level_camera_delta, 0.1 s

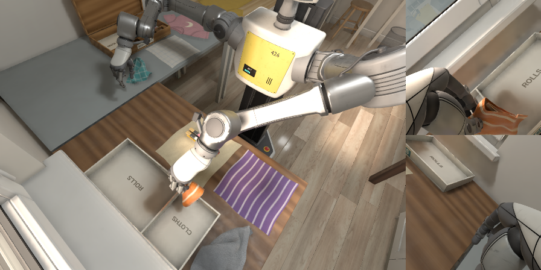R -307 650 726, 0 100 0, -42 0 -91, 31, tips 13 18 134, 16 84 135, 7 47 80, -11 43 71. L -23 597 234, 0 100 0, 76 0 65, 1, tips 18 -46 132, 24 -63 135, 6 -63 135, -11 -60 132. Base. Camera 774, 5 83 56, 100 -6 0

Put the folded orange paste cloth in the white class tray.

R500500500500500500499t500500500i500500500m500500500r500500499 L513501482500492500499t501481492i498514495m500506497r500500500 B500500500
